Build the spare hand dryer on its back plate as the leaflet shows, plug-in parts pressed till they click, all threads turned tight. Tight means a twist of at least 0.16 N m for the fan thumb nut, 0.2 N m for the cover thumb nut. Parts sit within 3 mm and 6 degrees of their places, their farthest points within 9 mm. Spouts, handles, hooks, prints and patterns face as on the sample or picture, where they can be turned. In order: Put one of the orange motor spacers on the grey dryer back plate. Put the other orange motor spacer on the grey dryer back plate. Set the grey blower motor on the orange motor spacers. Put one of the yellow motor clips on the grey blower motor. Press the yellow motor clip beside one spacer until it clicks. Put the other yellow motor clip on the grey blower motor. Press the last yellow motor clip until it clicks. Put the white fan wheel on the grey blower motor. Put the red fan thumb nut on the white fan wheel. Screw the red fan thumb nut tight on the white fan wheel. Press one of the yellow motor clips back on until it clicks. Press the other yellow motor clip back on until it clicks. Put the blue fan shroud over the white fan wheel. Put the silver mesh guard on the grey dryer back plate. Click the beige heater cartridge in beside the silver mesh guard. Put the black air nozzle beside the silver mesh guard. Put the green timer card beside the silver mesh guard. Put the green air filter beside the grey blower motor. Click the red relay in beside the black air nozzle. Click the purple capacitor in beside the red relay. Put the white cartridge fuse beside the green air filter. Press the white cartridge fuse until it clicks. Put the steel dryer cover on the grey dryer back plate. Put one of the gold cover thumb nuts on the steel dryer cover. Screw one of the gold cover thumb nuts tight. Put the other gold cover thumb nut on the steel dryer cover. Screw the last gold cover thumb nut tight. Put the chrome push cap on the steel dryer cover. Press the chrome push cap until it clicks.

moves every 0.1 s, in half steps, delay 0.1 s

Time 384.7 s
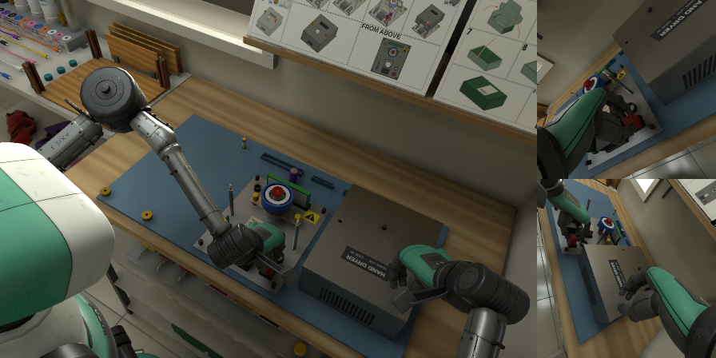C549 R568664325500600500484500599011t515534625i524560626m506560625r490540566l479539559e531636235 L510693355499600501447501415014t515468624i523438625m506438625r490457556l478458551e440615389

hold
hold
L498508504
L498510504
L500510503
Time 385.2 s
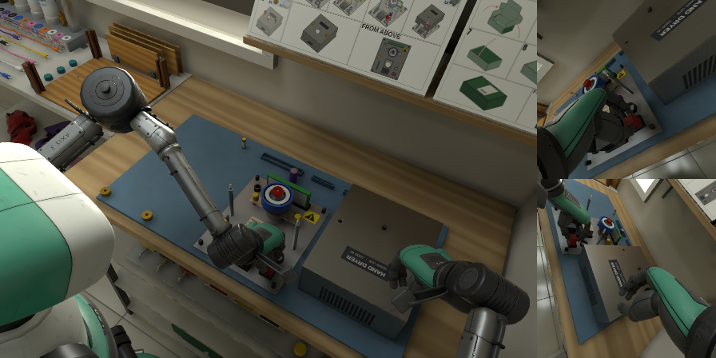C549 R568664325500600500484500599011t515534625i524560626m506560625r490540566l479539559e531636235 L510693355499600501447500415014t515468624i523438625m506438625r490457556l478458551e440615389

L500512503
hold
hold
hold
L497506503
L499502501
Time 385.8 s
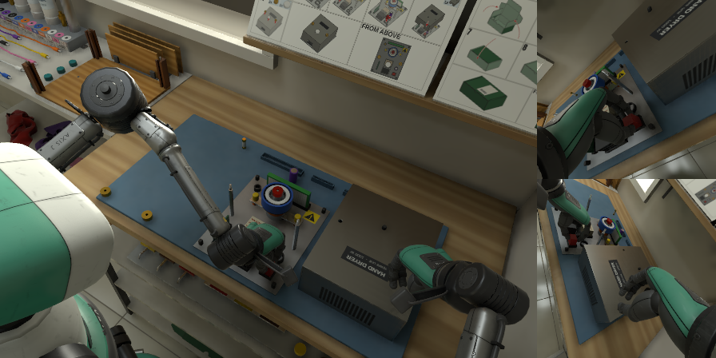C549 R568664325500600500484500599011t515534625i524560626m506560625r490540566l479539559e531636235 L510694355499600501447500415014t515468624i523438625m506438625r490457556l478458551e440616389

L499498501
L499496501
L499496501
hold
hold
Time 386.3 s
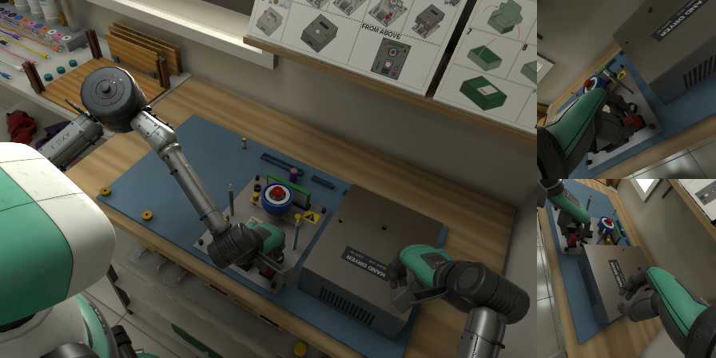C549 R568664326500600500484500599011t515534625i524560626m506560625r490540566l479539559e531636235 L510693355499600501447500415014t515468624i523438625m506438625r490457556l478458551e440615389

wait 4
L501496501
L503494503
L500496503501502499500
L500502500
L500504500
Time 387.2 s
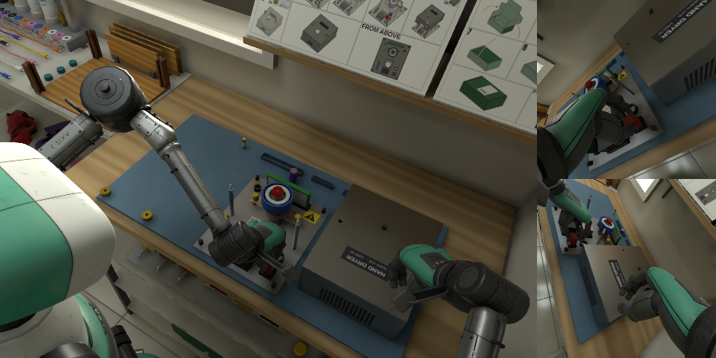C549 R568664326500600500484500599011t515534625i524560626m506560625r490540566l479539559e531636235 L510692356499600502446501416014t515468624i523438625m506438625r490457556l478458551e440615390

L500506500
L500508500
L500510500
hold
hold
